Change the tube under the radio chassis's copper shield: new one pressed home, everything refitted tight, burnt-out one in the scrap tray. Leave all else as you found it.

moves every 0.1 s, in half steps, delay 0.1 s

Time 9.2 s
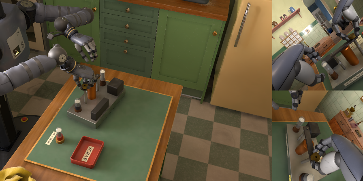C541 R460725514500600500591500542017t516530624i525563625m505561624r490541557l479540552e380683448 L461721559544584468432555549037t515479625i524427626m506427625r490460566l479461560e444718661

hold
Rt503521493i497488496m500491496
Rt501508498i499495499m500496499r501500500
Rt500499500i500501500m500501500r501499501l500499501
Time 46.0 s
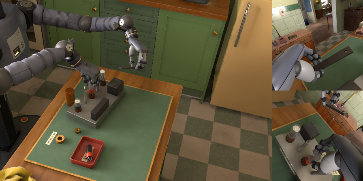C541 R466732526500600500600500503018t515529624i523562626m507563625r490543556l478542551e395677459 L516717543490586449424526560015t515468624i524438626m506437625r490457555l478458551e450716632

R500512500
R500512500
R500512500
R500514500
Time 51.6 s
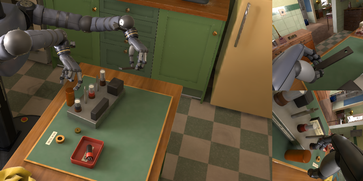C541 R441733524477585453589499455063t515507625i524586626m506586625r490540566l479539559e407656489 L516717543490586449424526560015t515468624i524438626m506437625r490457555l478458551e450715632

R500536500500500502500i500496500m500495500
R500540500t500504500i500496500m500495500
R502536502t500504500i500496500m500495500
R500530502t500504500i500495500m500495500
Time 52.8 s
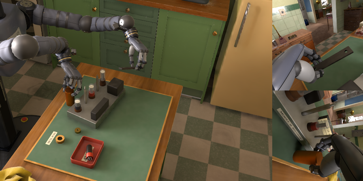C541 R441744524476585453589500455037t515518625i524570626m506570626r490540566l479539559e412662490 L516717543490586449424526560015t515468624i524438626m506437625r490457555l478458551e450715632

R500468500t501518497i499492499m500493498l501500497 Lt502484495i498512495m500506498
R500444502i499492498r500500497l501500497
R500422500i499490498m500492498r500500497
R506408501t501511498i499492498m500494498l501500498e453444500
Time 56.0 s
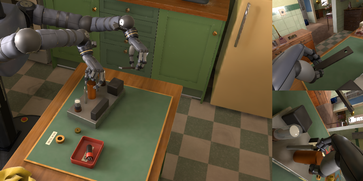C541 R467734526478586455589500455034t515520624i524570625m506569625r490542556l478541551e413659497 L516717543490586449424526560015t514468624i523438626m506437625r490457555l478458551e450716632

hold
Rt502513498i499493499m500495499r500501499
Rt501504500i500498500m500498500r500501500
Rt500499500i500501500m500501500r500499500
Rt499498500i500502500m500502500r500499500
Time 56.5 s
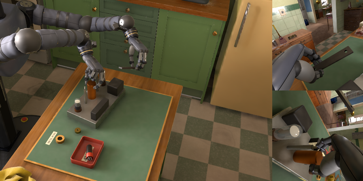C541 R467734526478586455589500455036t516519625i524570626m506570626r490543556l478541551e413660497 L516717543490586449424526560015t514468624i523438626m506437625r490457555l478458551e450716632

Rt500497500i500503500m500503500
Rt500496500i500504500m500504500
Rt500494500i500508500m500509500r500499502l500500503
Rt500497500r500499506l500499503
Rr500499505l501498506
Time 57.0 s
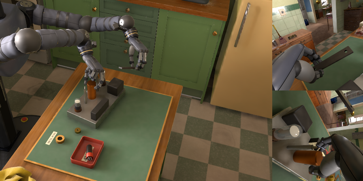C541 R467734526478586455589500455046t515514625i524576626m506575626r490541557l478541552e413660497 L516717543490586449424526560015t514468624i523438626m506437625r490457555l478458551e450716632

Ri499502500
R498496500r500500502l500500503
R498484500r500500502l500500502
R500466500r500500502
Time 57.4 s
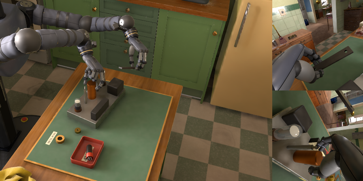C541 R467733526478586455589500455052t515513625i524580626m507580626r490540562l479539557e413659497 L516717543490586449424526560015t514468624i523438626m506437625r490457555l478458551e450716632

R500438500505500497500r500500502
R497420495509500496500r500500502l501500501
R492434478513500495500r500500502
R489466457514500493500 L496500499
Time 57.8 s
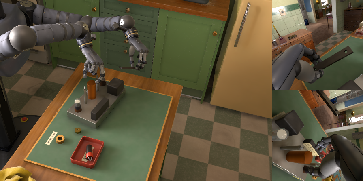C541 R467724527479588457589499455052t515513625i523581626m507580626r490540564l478539559e409655495 L516717543489586449424526560015t514468624i523438626m506437625r490457555l478458551e450716632

R484502429516500491500 L487502495504496501500
R480530410518500492500 L471504492510494500500
R476540399518500492500e438532397 L446504487519490498500
R474542397518500492500e429538399 L422506482525488499500
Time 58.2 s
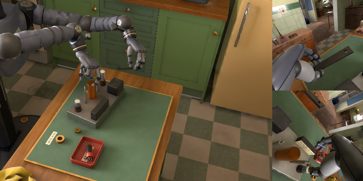C541 R464721513485594469589500455052t515513625i523581626m507580626r490540566l479539559e399656477 L513717543491587452423524559015t514468624i523438626m506437625r490457555l478458551e450716633

R474540399518500492500 L408506481529486500500
R476544401518500492500 L406508480531484498500
R478558410519500490500e423580417 L404510478531482498500
R482572421520500490500e427590428 L405510476531482500500
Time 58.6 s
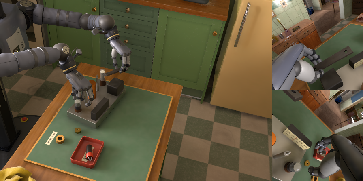C541 R459730492491598482589500455052t515513625i523581626m507580626r490540566l479539559e383666456 L495719539496595470417514554015t514468624i523438626m506437625r490457555l478458551e450713634

R486580442519500490500 L409512477531484500500
R491580465516500491500 L418510481527486499500
R495566487511500494500e480558479 L437506487520490500500
R499544496507500495500e488542487 L460504494514494501500
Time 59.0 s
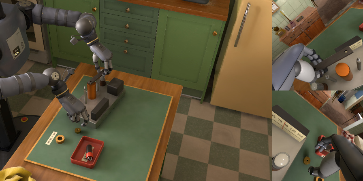C541 R456744480498600495589500455052t515513625i523581626m506580626r490540566l479539559e370683445 L478722535500599488411505546015t514468624i523438626m506437625r490457555l478458551e450707625

R500522500505500497500 L480502496
hold
hold
hold
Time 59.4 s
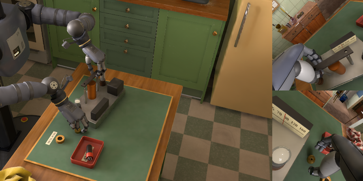C541 R456753479500600500590500455052t515513625i523581626m506580626r490540566l479539559e368689443 L470723534500600497410501543015t514468624i523438626m506437625r490457555l478458551e450706621

R500514500t500504500i500496500m500495500 L500502502505498503500e500484498
R500528498t500505500i500495500m500494500 L500504502507498504500e501478496
R500532498t500505500i500495500 L500506500e500482500
R500530500500502500500t499505500i500494500m500494500 L502508500502500500500e501490506
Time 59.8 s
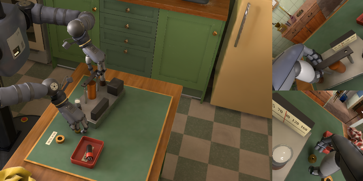C541 R456755479500600500590500455049t515515625i523579626m506578626r490540566l479539559e369689443 L470723535498600499409499542015t514468624i523438626m506437625r490457555l478458551e450703621

R500518502t499504500i500494500m500494500 L502510502e501498506
R502504502t500505500i500493500m500494500 L500510500e500502500
Rt500505500i500493500m500494500 L498514500e500508500
Rt500505500i500493500m500494500 L500514500e502510502
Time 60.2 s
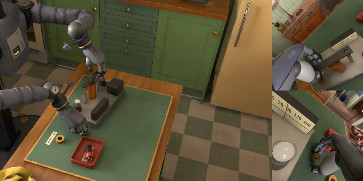C541 R456760479500600500589500455034t515521625i523570626m506570626r490540566l479539559e370690443 L470725535498600501409498542015t514468624i523438626m506437625r490457555l478458551e450702622

Rt500505500i500493500m500494500 L500514500e501506504
Rt500506500i500493500m500494500 L500512502
Rt500506499i500493499m500494499 L500508502
Ri500497499m500498499 Lt503484495i499510497m500507497
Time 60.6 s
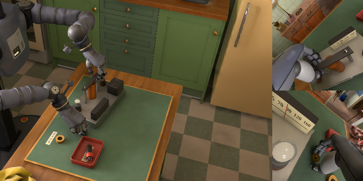C541 R456759479500600500589500455023t515526625i524563626m506564626r490540566l479539559e370690443 L470728534498600501409498542015t514468624i523438626m506437625r490457555l478458551e450703622

Rt501512497i499495498m500496498r500500498l500500499
Rt502519494i499493497m499493496r500500497l500500497
R500498500t502519494i498491497m499491496 Lt502488497i499508498m499505498
R500484500500496500500t502519495i498490497m499490496r500500497 Lt501496499i500503499m500502499
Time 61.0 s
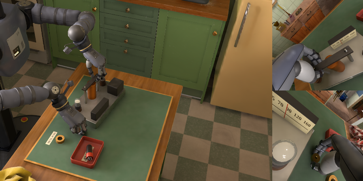C541 R456760479500600500589500455019t515527625i524561626m507562626r490540564l479539558e370690443 L470729535498600501409498542015t515468624i524438626m506437625r490457555l478458551e450704622

R500464500500492500500r500500497l501501498 L498496500t500501500i500499500m500499500
R500442502500482500500t501518495l501501498 L498484500t500502500i500498500m500498500
R499424504500470500500r500500497l501501498 L498468502498500498500t500503500i499497500m500497500
R500420510500464500500l500500498 L496458507492504488500t500504500i499496500m500496500
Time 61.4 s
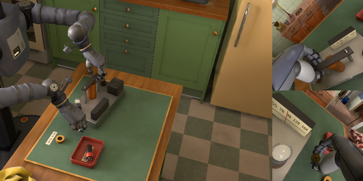C541 R456753479500600500592500461019t515528625i524561626m506562625r490540561l479540555e368689442 L470727534498600501409498542019t515470624i524437626m506436625r490457555l478458551e450703622

R501424523500462500500r500501497l500500498 L492456517486508477500t500509500i500490500m500491500r500501504l500501503
R505434544500462500500 L484472536483510472500i500492500m500493500
R508442559500462500500r500501498l500501498e514474509 L478492555484510470500r500502507l501502506
R510448568500462500500e524468513 L474504564484510470500r500501504l501501503
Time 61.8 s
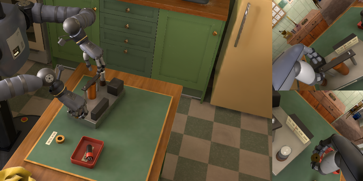C541 R456738482500600500599500484019t515528625i524561626m506562625r490540558l479540553e364686442 L469719536510599494411511545032t514476625i523430626m506429625r490458557l478459552e451702629

R510448571500464500500e529468516 L474506564482512470500r500500502
R508450571500464500500r500501499l500501499e531472517 L473508562482512470500r500500502l500500502
R508452571500462500500e533472519 L473508560483510472500
R508452571500462500500 L479506551486508477500
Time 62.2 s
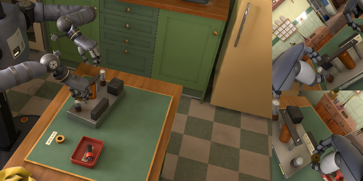C541 R458726499500600500599500516019t515528625i524561626m506562625r490541557l478541551e370679446 L464720551534591477423540549038t514480624i523427626m506427625r490459562l478460556e449709649

R509454567500464500500r499502500 L484504538490508481500r500500502l500500502
R507472553502468500500 L492502521
R505494536502474500500 Lr500500502
R503518515502480500500 L500500498500500500500l501500501
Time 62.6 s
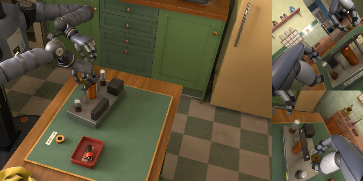C541 R460717513500600499591500541019t515528625i524561626m506562625r490543556l478542551e378675450 L461720559544584468432554549038t514480624i523427626m506427625r490459565l478461559e444714662

R499530504500486500500
R498520500
hold
R500500500
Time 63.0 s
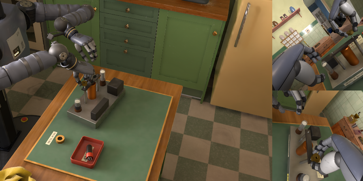C541 R460721515500600500586500551019t515528625i524561626m506562625r490543556l478542551e379677450 L461721559544584468432554549038t514480624i523427626m506427625r490459566l479461560e444714662

hold
hold
hold
hold
hold
